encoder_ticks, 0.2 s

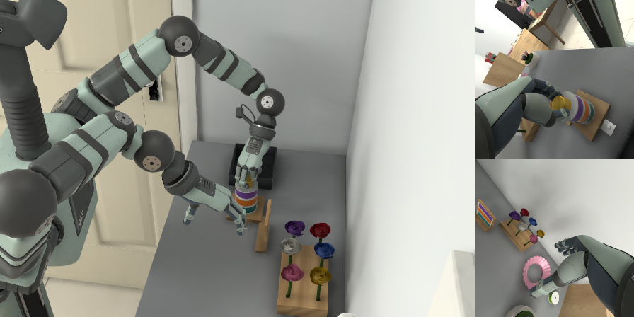R joints 161 27 65 125 66 -20 5, 412 -103 305, 0 0 -100, 100 0 0, 81, tips 13 -10 103, 18 89 104, 3 90 105, -11 90 102. L joints 131 18 -10 86 -48 -60 -95, 468 233 109, 1 0 -100, 41 91 0, 23, tips 15 -22 104, 21 -57 105, 6 -57 106, -9 -36 46. Torso joints 692. Base. Camera 483 -870 1112, -3 76 -65, 100 4 1
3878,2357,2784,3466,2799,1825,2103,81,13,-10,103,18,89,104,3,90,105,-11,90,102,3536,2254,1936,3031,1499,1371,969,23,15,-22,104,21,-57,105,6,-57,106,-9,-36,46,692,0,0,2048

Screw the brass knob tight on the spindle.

3879,2358,2785,3468,2799,1825,2105,81,13,-10,103,18,89,104,3,90,105,-11,90,102,3538,2252,1937,3028,1493,1358,964,8,12,-54,90,18,-37,98,5,-41,99,-9,-36,46,692,0,0,2048
